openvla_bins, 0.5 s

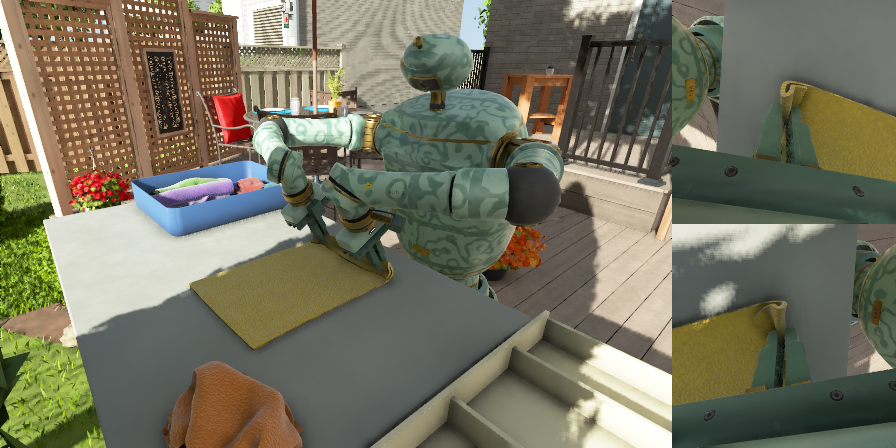R -35 25 958, 35 70 62, 63 -67 39, 5. L 91 80 821, 36 70 62, -68 65 -34, 6. Base. Camera 1232, 1 -92 -39

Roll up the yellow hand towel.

117 135 123 135 132 119 10 117 136 121 135 132 118 17 128 128 128
